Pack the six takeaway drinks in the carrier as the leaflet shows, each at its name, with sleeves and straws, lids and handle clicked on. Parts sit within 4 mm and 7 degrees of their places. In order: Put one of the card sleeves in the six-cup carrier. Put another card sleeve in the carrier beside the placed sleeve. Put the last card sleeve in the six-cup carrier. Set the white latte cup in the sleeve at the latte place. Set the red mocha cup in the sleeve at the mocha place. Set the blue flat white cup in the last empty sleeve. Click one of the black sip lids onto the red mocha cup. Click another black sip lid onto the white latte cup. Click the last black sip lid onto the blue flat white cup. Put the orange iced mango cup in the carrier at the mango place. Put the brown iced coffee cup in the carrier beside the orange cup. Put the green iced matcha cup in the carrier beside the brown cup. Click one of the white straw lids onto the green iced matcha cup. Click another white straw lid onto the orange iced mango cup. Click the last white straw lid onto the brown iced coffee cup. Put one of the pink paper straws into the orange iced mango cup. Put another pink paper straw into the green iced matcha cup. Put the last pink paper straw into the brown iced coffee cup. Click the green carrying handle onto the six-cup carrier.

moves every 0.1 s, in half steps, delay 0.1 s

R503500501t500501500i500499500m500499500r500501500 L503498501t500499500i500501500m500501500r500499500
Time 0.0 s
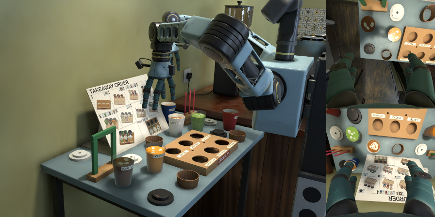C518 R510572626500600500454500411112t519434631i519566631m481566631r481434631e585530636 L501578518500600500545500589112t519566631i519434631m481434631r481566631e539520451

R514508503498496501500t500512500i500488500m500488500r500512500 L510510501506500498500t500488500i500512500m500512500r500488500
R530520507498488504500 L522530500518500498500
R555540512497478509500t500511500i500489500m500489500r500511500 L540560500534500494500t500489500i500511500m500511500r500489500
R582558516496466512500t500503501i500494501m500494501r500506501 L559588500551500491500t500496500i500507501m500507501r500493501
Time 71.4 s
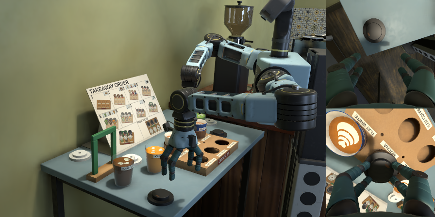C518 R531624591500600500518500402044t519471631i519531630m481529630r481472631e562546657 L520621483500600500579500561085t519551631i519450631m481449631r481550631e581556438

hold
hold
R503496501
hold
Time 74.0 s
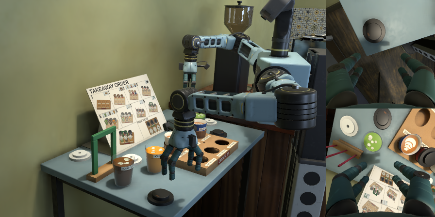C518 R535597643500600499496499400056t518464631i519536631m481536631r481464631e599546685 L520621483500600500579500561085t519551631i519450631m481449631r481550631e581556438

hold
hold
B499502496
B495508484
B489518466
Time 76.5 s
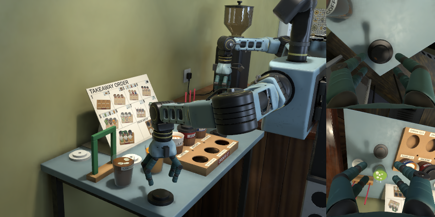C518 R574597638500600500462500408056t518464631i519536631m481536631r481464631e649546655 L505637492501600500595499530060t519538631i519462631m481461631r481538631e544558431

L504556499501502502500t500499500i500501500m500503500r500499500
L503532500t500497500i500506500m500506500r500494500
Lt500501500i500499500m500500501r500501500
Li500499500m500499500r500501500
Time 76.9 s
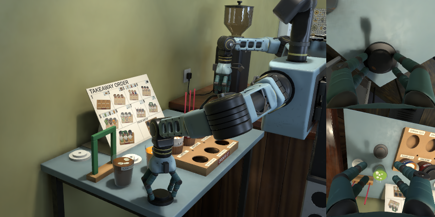C518 R574597638500600500462500408056t518464631i519536631m481536631r481464631e649546655 L505648492501600500596499530054t519535631i519465631m481465631r481535631e541561432

hold
Lr500502500
Lr500501500
Lt500489500i500511500m500511500r500489500
Lt500497500i500505500m500505500r500495500
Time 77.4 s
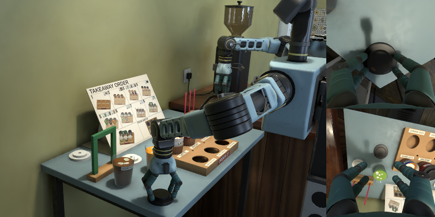C518 R574597638500600500462500408056t518464631i519536631m481536631r481464631e649546655 L505648492500600500596500529055t519536631i519465631m481465631r481536631e541561432

Lt500494499i500509499m500509499r500491499
hold
hold
Lr500492499
hold
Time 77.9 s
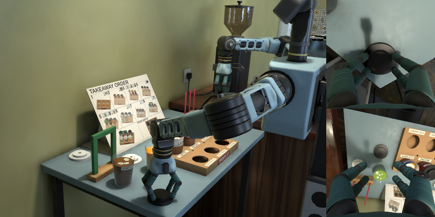C518 R574597638500600500462500408056t518464631i519536631m481536631r481464631e649546655 L505648492500600500596500529047t519530630i519467631m481470631r481534631e541561432

hold
L502490499
L502468499
L501434502500498500500t500495500i500509499m500507499r500492499
L503398507500494500500t500494499
L506374521500488500500
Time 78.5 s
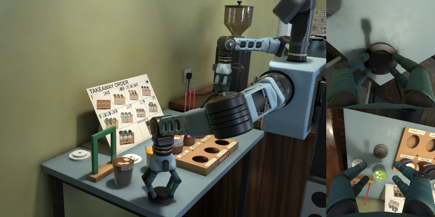C518 R574597638500600500462500408056t518464631i519536631m481536631r481464631e649546655 L505644492500600500596500530046t519531630i519469631m481471630r481529631e542560432

L510364538500478500500t500494499r500494499
L513378561500464500500
L516408587500450500500t500495500
L520442612499436498500
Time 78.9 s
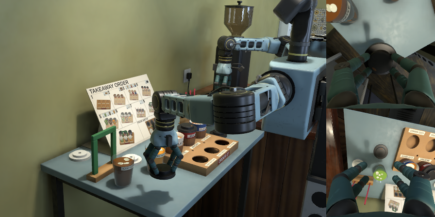C518 R574597638500600500462500408056t518464631i519536631m481536631r481464631e649546655 L506624497500600501592500539044t519530630i519470631m481472630r481528631e543558431

L522470633499424498500
L526488648500416500500e396566614
L529496654500414500500e403560632
L529498654501412502500
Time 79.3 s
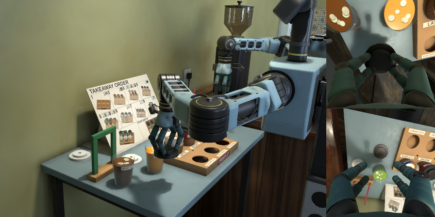C518 R574597638500600500462500408056t518464631i519536631m481536631r481464631e649546655 L509617517500600500570500571041t519528631i519471631m481472630r481528631e529567443

L529498654501412502500
L529498654501412502500
L529498654501412502500
L528498644503416500500
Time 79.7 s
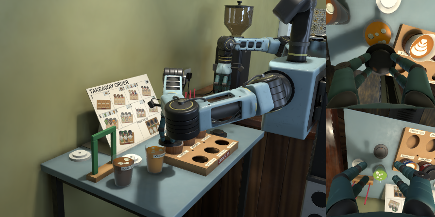C518 R574597638500600500462500408056t518464631i519536631m481536631r481464631e649546655 L513617541500600499529501596041t519528631i519471631m481472630r481528631e517575466

L527502630503424500500e486500629
L522506601503440500500e492486596
L513510567501460502500e497488564
L506512533501478502500
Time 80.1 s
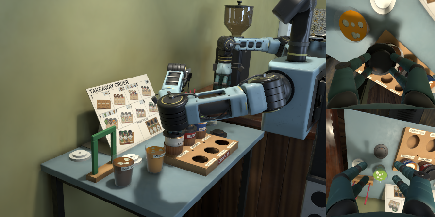C518 R574597639500600500462500408056t518464631i519536631m481536631r481464631e649546655 L517617564500600499487501599041t519528631i519471631m481473630r481528631e513576488

hold
hold
hold
L502500499
